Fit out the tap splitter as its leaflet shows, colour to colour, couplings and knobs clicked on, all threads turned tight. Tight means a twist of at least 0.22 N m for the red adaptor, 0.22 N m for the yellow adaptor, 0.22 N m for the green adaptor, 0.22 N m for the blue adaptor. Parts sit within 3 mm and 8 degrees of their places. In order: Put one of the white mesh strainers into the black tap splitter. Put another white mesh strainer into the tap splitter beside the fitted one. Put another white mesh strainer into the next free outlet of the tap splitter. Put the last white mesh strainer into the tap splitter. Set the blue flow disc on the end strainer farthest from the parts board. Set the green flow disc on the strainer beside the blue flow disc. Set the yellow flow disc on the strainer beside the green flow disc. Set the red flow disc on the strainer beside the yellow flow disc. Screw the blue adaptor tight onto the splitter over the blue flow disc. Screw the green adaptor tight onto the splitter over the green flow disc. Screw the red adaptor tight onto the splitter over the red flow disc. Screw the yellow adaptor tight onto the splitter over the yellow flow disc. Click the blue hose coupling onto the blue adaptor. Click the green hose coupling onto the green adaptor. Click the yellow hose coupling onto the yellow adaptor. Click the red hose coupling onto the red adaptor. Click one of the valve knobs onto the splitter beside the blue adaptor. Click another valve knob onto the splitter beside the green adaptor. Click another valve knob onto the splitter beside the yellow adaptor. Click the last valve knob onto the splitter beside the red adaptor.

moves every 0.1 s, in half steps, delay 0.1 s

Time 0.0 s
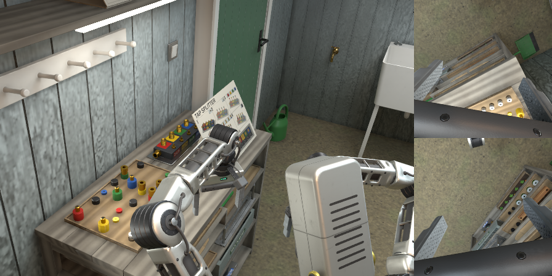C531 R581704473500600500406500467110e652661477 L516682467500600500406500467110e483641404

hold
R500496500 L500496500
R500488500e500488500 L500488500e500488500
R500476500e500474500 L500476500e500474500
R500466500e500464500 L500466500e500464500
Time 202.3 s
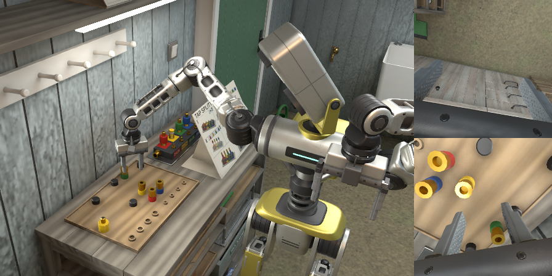C531 R442732577500600500408500461052e497638596 L578639421500600500590500456110e646597441

R469508400500426500500
R469510400500436500500
R469510400500456500500e444538457
R469510400500474500500
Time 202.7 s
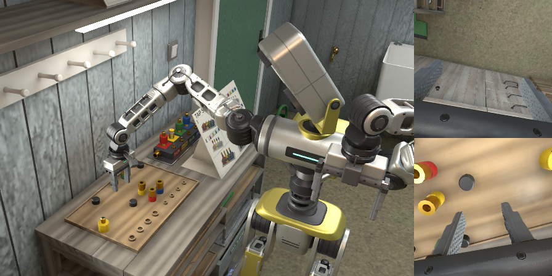C531 R435734554500600500446500416052e484643588 L578639421500600500590500456110e646597441

R469510400498488502500
R471510402
R476508419
R483506443
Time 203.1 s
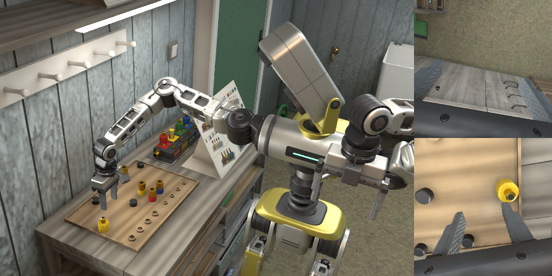C531 R428737532500600500462500407052e473651576 L578639421500600500590500456110e646597441

R490502470
R498500490500500500500
hold
hold
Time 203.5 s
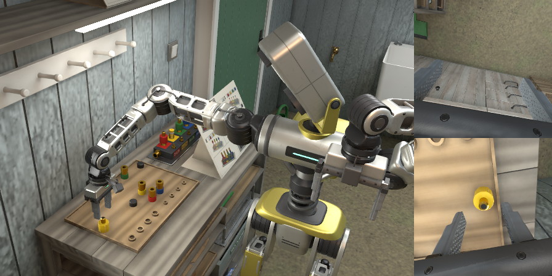C531 R425738521500600500462500408052e469654571 L578639420500600500590500456110e646597441

R498522502
R498546500
R500556500
R500552500
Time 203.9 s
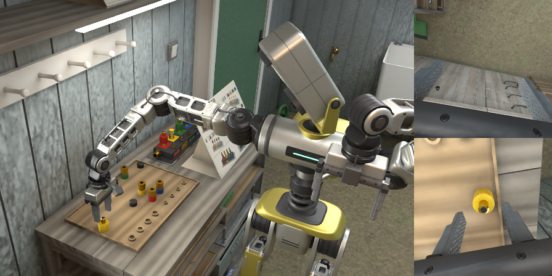C531 R425743521500600500462500408052e468655569 L578638421500600500590500456110e646597441

R500540500
R500530500
R500520502
R500512500
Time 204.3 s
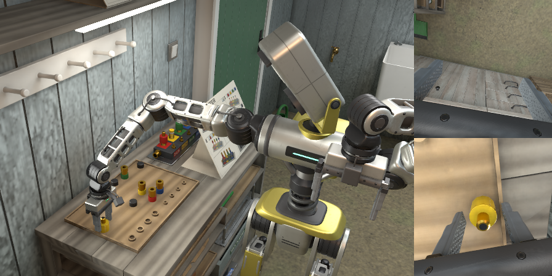C531 R425751521500600500462500407052e467657565 L578638421500600500590500456110e646597441

hold
hold
R500500500502500500474
hold
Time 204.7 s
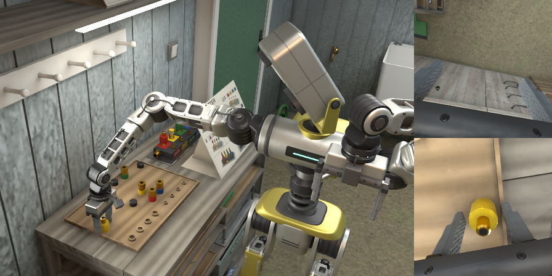C531 R425754521500600500462500408052e466658565 L578639421500600500590500456110e646597441

hold
hold
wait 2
R500474500
R500448502
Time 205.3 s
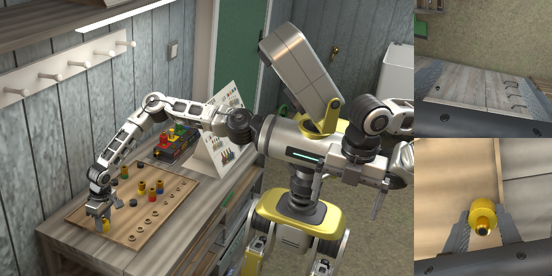C531 R425754521500600500462500407035e466658564 L578639421500600500590500456110e646597441

R501424504
R504418513500498500500
R512438542500488500500
R521466572500474500500e540476559
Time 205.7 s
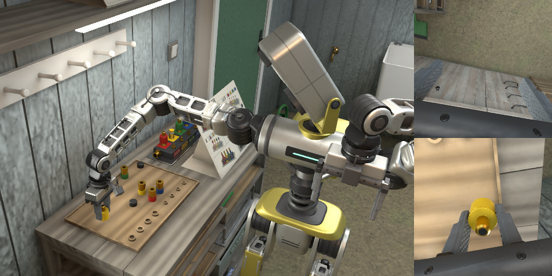C531 R425739523500600500462500407035e470653571 L578639420500600500590500456110e646597441

R526482593500452498500
R527488601500434498500
R528490606500422498500
R529490604500414500500
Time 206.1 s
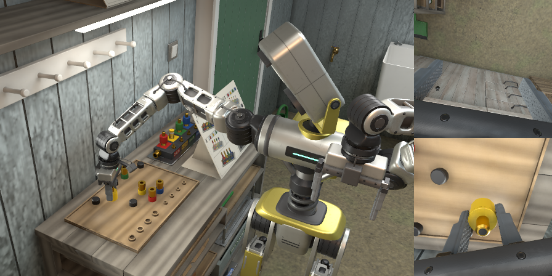C531 R430733542500600500495500400035e480647584 L578638421500600500590500456110e646597441

R529490604500408500500e563484550
R529490604500404500500e564492546
R529490602500400498500e563494540
R527490601502400500500
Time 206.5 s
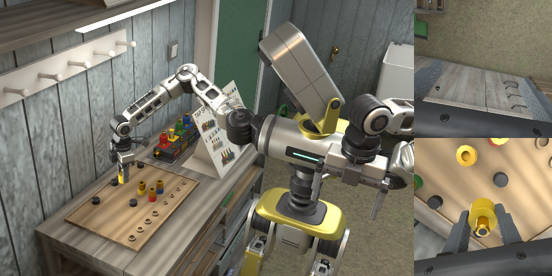C531 R437731564500600499559500420035e493643595 L578638421500600500590500456110e646597441

R527490601502402500500
R527490599500404500500
R529490602500404500500
R529490604502404500500
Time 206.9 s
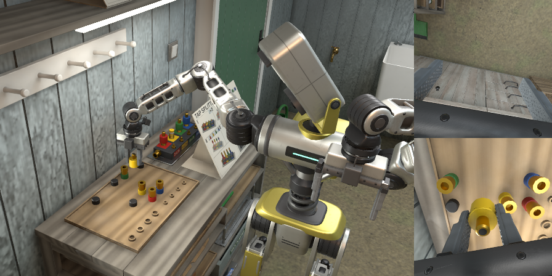C531 R443729587500600499598500481035e506643602 L578639421500600500590500456110e646597441

R529490604502410500500
R529490604502416500500
R528490606500424500500
R529490604500434500500
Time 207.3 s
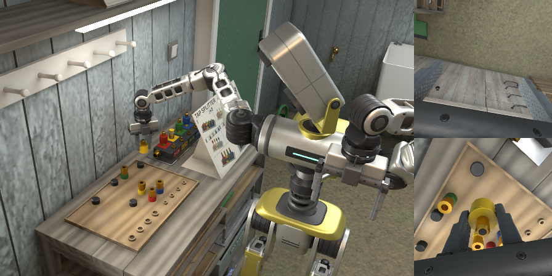C531 R448727607500600500592500539035e517646606 L578639421500600500590500456110e646597441

R525492587502458500500
R518494566
R510496538
hold
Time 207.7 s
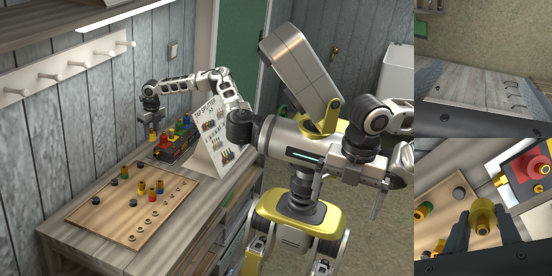C531 R454725629500600500570500572035e520649607 L578638421500600500590500456110e646597441

hold
hold
hold
B497500500
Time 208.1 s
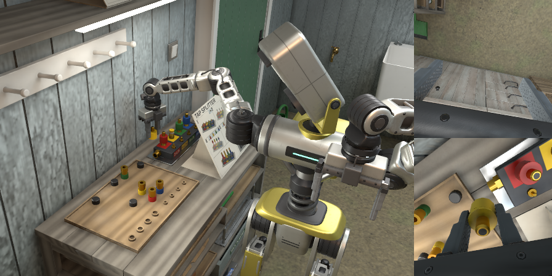C531 R455725630500600500570500572035e520650607 L578639421500600500590500456110e646597441

B488500500
R500500502 B473500500
B459500500
B449500500
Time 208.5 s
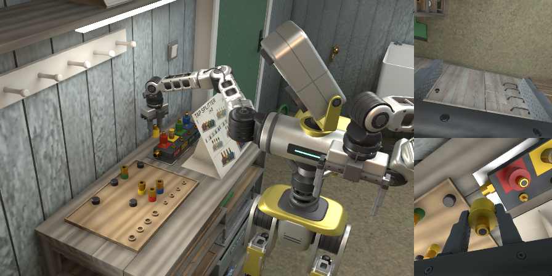C531 R458725637500600501570500572035e523650612 L581639427500600500590500456110e648597446

B444500500
B445500500
B452500499
B463500499
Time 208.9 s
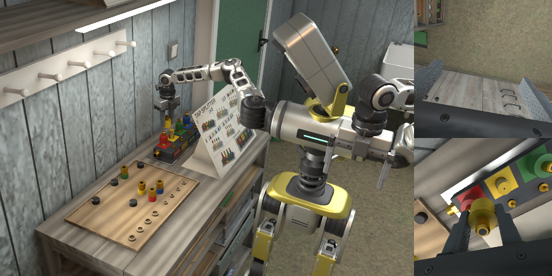C531 R468725657500600500570500572035e533650633 L591638447500600500590500456110e659597467

B478500500
hold
hold
hold
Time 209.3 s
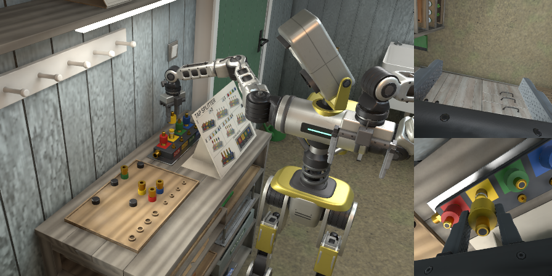C531 R473725667499600500570500572035e538650643 L596638457500600500590500456110e664597477

hold
hold
hold
hold
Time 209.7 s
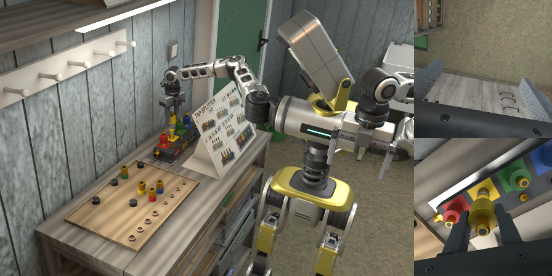C531 R472725666500600500570500572035e538650643 L596638456500600500590500456110e663597476

R500530500
R502558500
R500552500
R500532500
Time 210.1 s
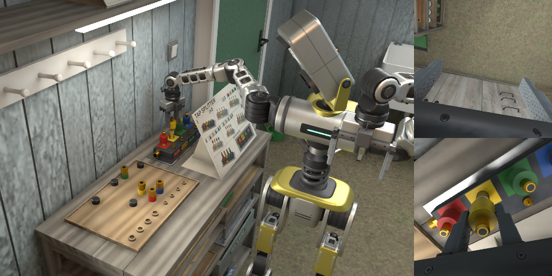C531 R473731666500600500570500572035e537653643 L596639456500600500590500456110e663597476

R500522498
R500520498
R500518500
R500514502
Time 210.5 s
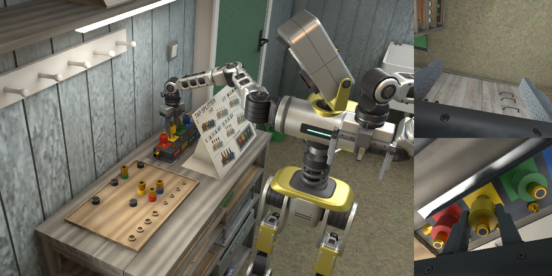C531 R473737666500600500570500572035e536657643 L596639456500600500590500456110e663597477

R500508500
R500502500
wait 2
R500504500
R500508500500506500500
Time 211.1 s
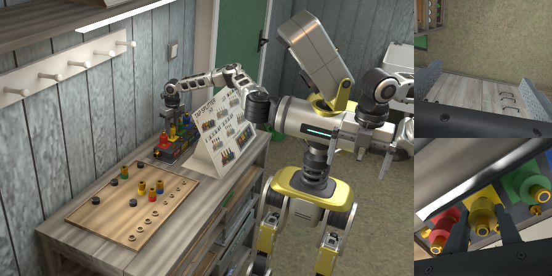C531 R472739666500600500570500572035e536658643 L595639456500600500590500456110e663597477

R500506500500542500500
R500502502500582500500
R500502502500600500500
R500502502500602500500e492486499
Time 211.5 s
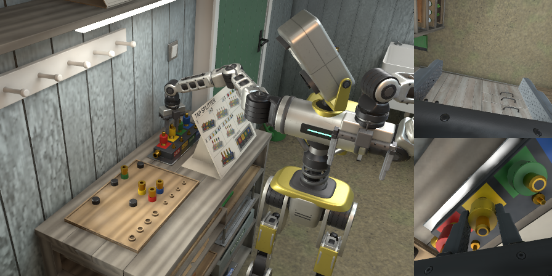C531 R472740666500600500589500546035e535658642 L596639456500600500590500456110e663597477

R500502502500602500500
R502502502500604500500
R502502502500604500500
R502502502500604500500
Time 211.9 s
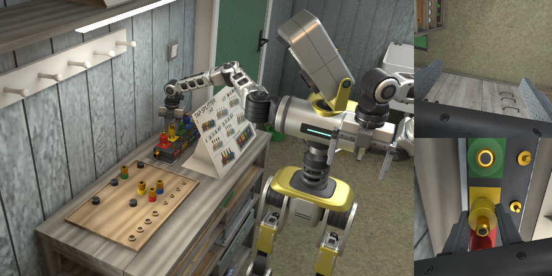C531 R472740666500600500596500471035e534656642 L595639456500600500590500456110e664597476

R502502500500604500500
R502502500500602500500
R502502500500602500500
R502502500500604500500e492486497
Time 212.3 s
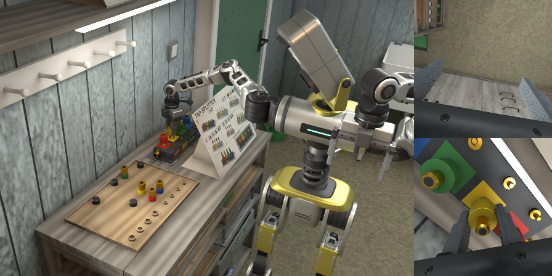C531 R472740666500600500548500412035e533654642 L595639456500600500590500456110e664597476

R504502501500604500500
R504502501500604500500
R502502498500604500500
R502502498500602502500e490482497
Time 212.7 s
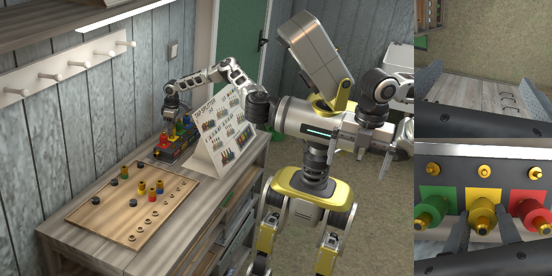C531 R472740666500600500472500404035e531652641 L595639456500600500590500456110e663597477

R502502498500602502500
R502502498500602500500
R502502498500604500500
R502502498500604502500
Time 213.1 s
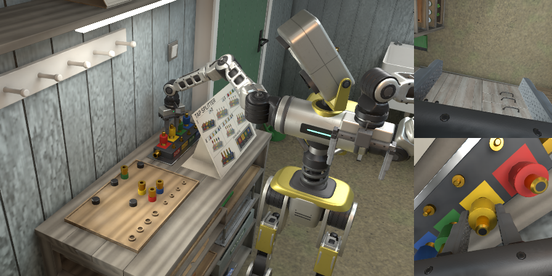C531 R472740666500600500413500451035e528648640 L595639456500600500590500456110e663597477

R502502498500602500500
R500502498502602500500e483482491
R500502498502604500500
R500502498502604500500
